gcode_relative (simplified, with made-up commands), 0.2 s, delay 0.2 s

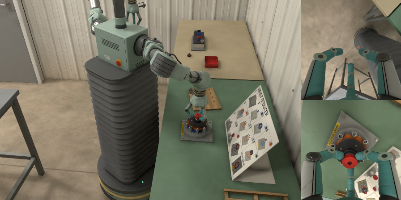R 42 -538 962, 0 0 -100, 60 -80 0, 34, tips 0 -27 132, 18 10 133, -24 14 133. L 355 250 1196, 0 0 -100, 22 -97 0, 45, tips 0 31 147, 27 -15 147, -27 -15 147. Base. Camera -998 -1204 1965, 58 57 -59, 68 -73 -4

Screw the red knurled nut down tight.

T1 G91 G1 X-0.7 Y0.2 Z-0.4 A0.0 B-0.1 C-21.6 S15.5
T1 M100 (thumb) 0.0 0.6 -1.2
T1 M100 (index) -2.0 -1.0 -1.6
T1 M100 (middle) 1.8 -1.6 -1.3
T2 G91 G1 X-0.2 Y-0.3 Z0.1 A0.0 B0.0 C0.0 S45.3
